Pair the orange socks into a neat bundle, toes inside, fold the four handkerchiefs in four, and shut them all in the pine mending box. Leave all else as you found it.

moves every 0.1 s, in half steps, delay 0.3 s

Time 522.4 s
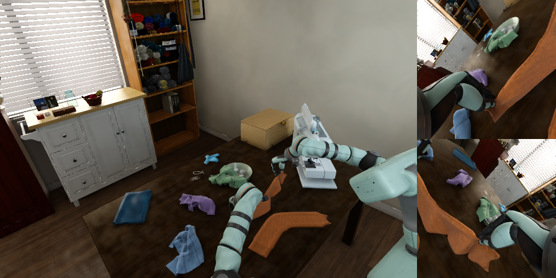C528 R569673471500600500420500560000t511535604i518539604m504542606e659650450 L516688426499600500551500414000t512469605i518460605m503461605e501666340

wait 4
R503498496 L502498498
R508502489500504500500 L507500497500498500500
R511506484500508500500 L511504496
R514510480500508500500 L513506494500496500500
R517514477500510500500 L514506492
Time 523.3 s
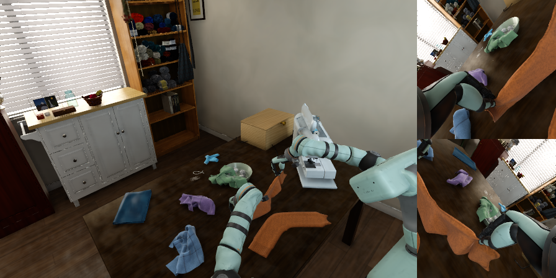C528 R569674471500600500421500561000t511535604i518539604m504542606e659650450 L516688426499600500551500414000t512469605i518460605m503461605e501666340

R519514475500512500500 L516506493500496500500
R519516475500512500500 L516508493500494500500
R519518475500512500500i497478487 L516510491500494500500
R519518475500512500500 L514510491500496500500
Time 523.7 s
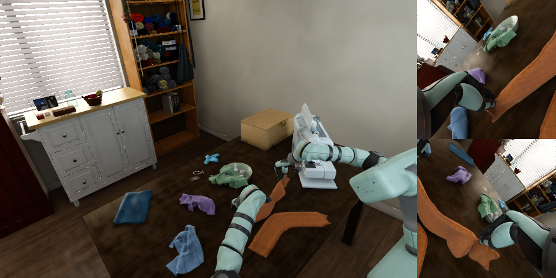C528 R572677466500600500425500567000t511535604i518539604m504542606e662650450 L519690425499600500554500416000t512469605i518460605m503461605e501666340

R519520473498512500500 L512508488500496500500
R519522473498512498500i497480487 L513510486500496500500
R521522476500510498500m501485491 L512510488
R521520478500510500500 L512508488500498500500
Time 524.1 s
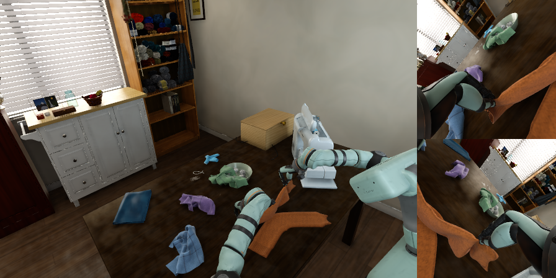C528 R576681461499600501432499573000t510536604i517537603m504543606e666651451 L522693424499600500557500418000t512469605i518460605m503461605e502667340

R521522478500510500500 L512508488500496500500
R518522479500510500500t508529482i498489492 L511508488500496500500
R516520481498510500500 L511506488
R516518483498508500500 L509506487500498500500
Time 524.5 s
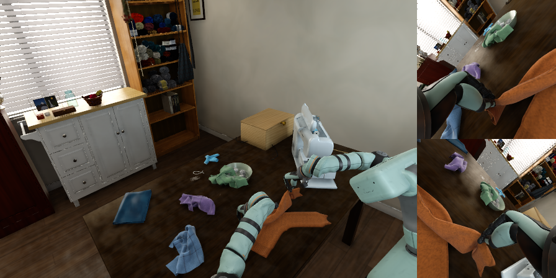C528 R580687456500600500438500579000t510541602i516529600m503545607e668651451 L524696421499600500559500419000t512469605i518460605m503461605e501668339

R515516485500506500500 L509506487
R515514487500506498500 L508504489500498500500
R508508491
R503500496500502500500
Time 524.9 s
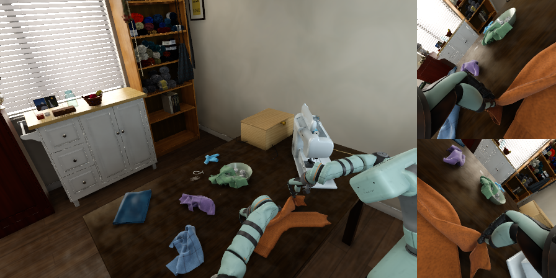C528 R584692452500600500444500583000t510541602i516529600m503545607e670653451 L526698419499600500560501420000t512469605i518460605m503461605e501669338

hold
hold
hold
hold
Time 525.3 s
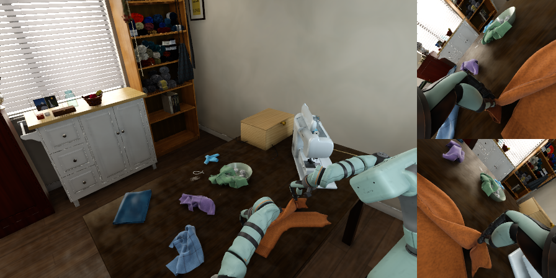C528 R585694451500600500446500584000t510541602i516530600m503545607e670653451 L527699418499600500561500421000t512469605i518460605m503461605e501669337

hold
R507502493 L505500493502498500500
R513508486502502500500 L511504488504498503500
R516510481504504503500 L513506484505498505500
R518512479504504503500 L513506484505498505500
R520514479502504500500 L514506482505498505500
R520514479502504500500 L514506482507498505500
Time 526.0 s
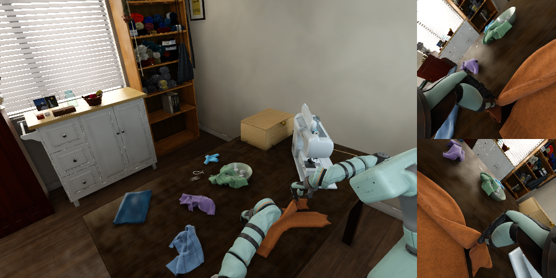C528 R586695449500600501446499584000t510541602i516530600m503545607e671654451 L528700417498600501562502421000t512469605i518460605m503461605e501670337

R521514478502504502500 L514508482507496505500
R523514478504506503500 L516508481507496507500
R523514478504506501500 L518508479507498507500
R521512476504504501500 L518506479507498505500
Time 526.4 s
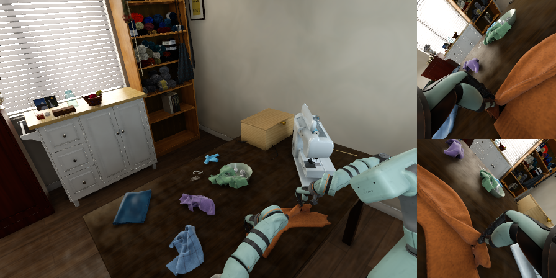C528 R590699445499600503449497586000t510541602i516530600m503545607e673655451 L530702414494600506563509423000t512469605i518460605m503461605e501671335

R521512476502504500500 L518506479507496505500
R521510478502506500500 L518508479507496507500
R523510478502506500500 L518506479507496507500
R521508478502506500500 L518506479509496508500
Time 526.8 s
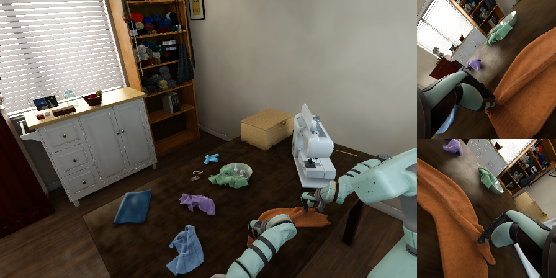C528 R595703440497600506452493588000t510541602i516530600m503545607e675656450 L533704410489599512564516425000t512469605i518460605m503461605e501674333

R520508479502506500500 L518506479509496508500
R518506481502504500500 L516504481507496507500
R516504483502504500500 L516504481505496507500
R516504483502504500500 L516504483505496507500
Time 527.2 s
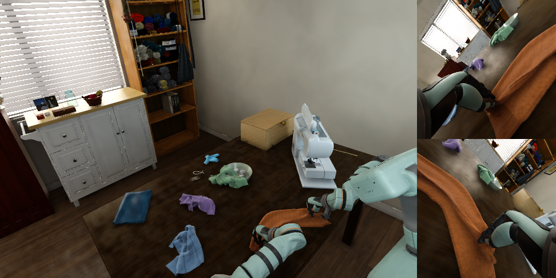C528 R600705436497600508456492590000t510541602i516530600m503545607e675657450 L537706405483597518565524428000t512469605i518460605m503461605e502677333

R515504485502504500500 L515502485507496505500
R513502486500504500500 L513502486505496505500
R508500491 L508500491
Li496523486
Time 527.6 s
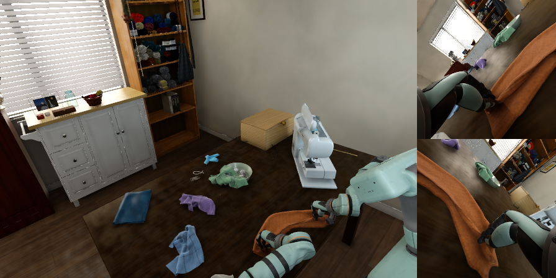C528 R603707432496599509459490591000t510541602i516530600m503545607e674658450 L540708401478595522566531431000t512469605i518460605m503461605e504682334

hold
hold
Rt507524486i499492495m502486492 L503496496502500500500t505468483i497520489m501508495
Rt504505496i501507502m501499496 Lt503485493i499503497m500496499
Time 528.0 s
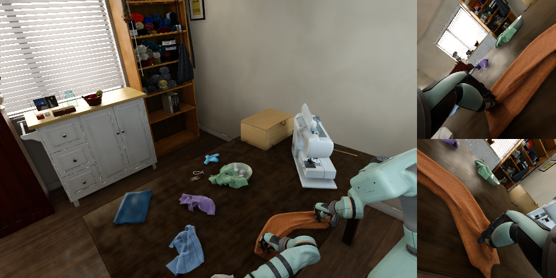C528 R605708431496599509461490592000t510541602i516530600m503545607e674658450 L541708400475594524566534433000t512469605i518460605m503461605e505685334

Rt503482503i502526506m501515500 Lt501507499i500484501m500486500
Rt504476503i503532506m502516499 Lt501516500i500478501m499482501
Rt504468504i501524505m502515499 Lt501520501i499478500m500484500
Rt503481501i500515500 Lt500513500i500487499m500487500
Rt500493500i499506499m501503499 Lt500505500i500496500m500493500
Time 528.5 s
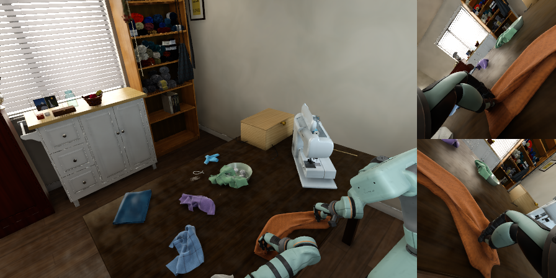C528 R605708431496599509461490592000t510543600i517534601m502550606e674658450 L541708400475594524566535434000t512468604i518457605m504455604e505685334

hold
Lt500499500
Lt500499500
hold
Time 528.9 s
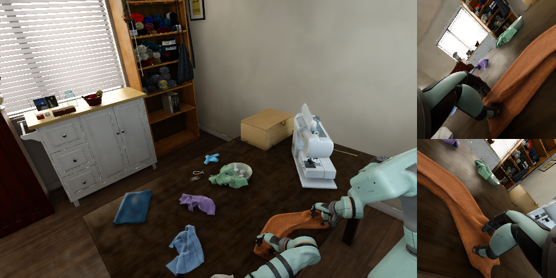C528 R605708431496599509461490592035t513515604i518561605m504564605e674658450 L541708400475594524566535434036t513485604i518436605m503437605e505685334

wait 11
R500488498500498500500 L503488496496502497500
R500480498498496500500 L503480496493502493500
R500474498496494499500 L503474496491502492500
R502474498496492497500 L503472496491504492500
R502474500496490497500e519502498 L502472498492504490500
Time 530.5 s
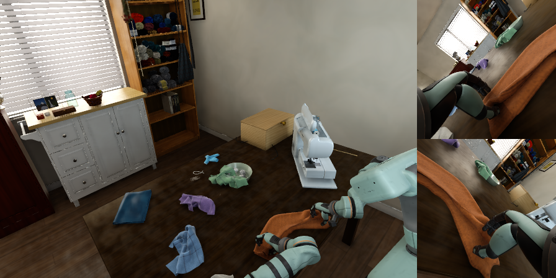C528 R605707431496600509460490591035t513515605i518563605m504564605e674657450 L541708400476594523566533433035t513484604i518437606m503437605e505685334

R502474500494490497500e521516498 L502470498490504490500
R504474501496488497500e525528497 L500468498491504492500
R507476503498484500500e530534494 L496468497493504495500
R511476508498484500500e536522493 L493468495493504495500
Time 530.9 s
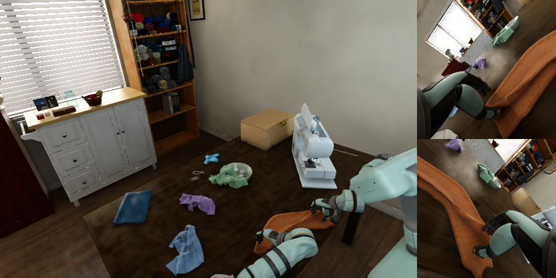C528 R605702431497600506455493589035t513515605i518563605m504564605e678655450 L542703399483597518566524429035t513484604i518437606m503437605e503680335

R510476512498484498500 L491468494491504492500
R511476516498484498500 L487468491491504492500
R513478517498484500500 L483470491493504495500
R515478519500484500500 L482470490493502495500
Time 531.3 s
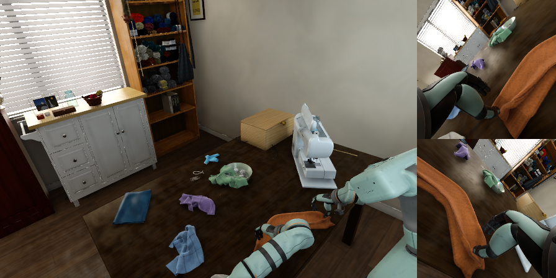C528 R606697432498600503445496584035t513515605i518563605m504564605e684660449 L541696399489599512565516426035t513484604i518437606m503437605e501673334

R514480521500486500500 L482472490493502495500
R514484523498486500500 L480476490495504495500
R514486521498486498500 L480478490495504495500
R515488519498488498500 L480478490495502495500
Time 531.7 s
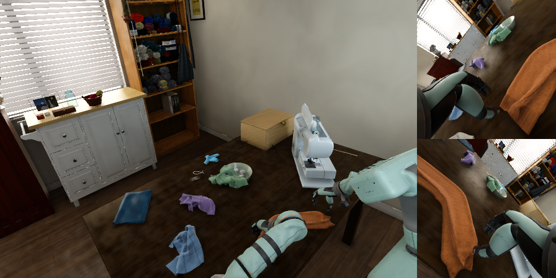C528 R609693436499600502435498576035t513515605i518563605m504564605e693657447 L537690397494600506564508423035t513484604i518437606m503437605e499668331

R513490517498490500500 L482480490494502497500
R508494512 L491488494
R504496503
hold
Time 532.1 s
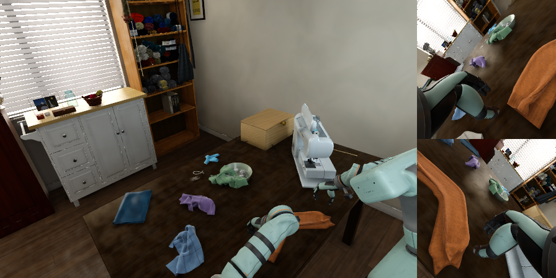C528 R612690441500600500427500569035t513515605i518563605m504564605e701655444 L532686395499600501562502421035t513484604i518437606m503437605e497665325

hold
R501496496500494500500t500503500i500498500m500498500
R502498492500488500500t500506499m500499500
R502500490500486500500t501517496i500490498m500495499
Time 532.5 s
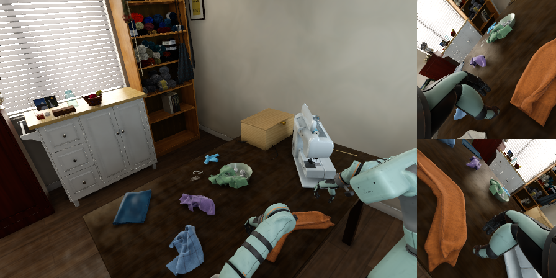C528 R613690443500600500426500567035t513515605i518563605m504564605e703654443 L531685394499600500561500421035t513484604i518437606m503437605e497664324

R502500492500484500500t500503500i500498500m500499500
R502502490500484500500t501511498i500493499m500496499
R502502490500482500500t499492502i500504501m500500501
R504504491500480500500
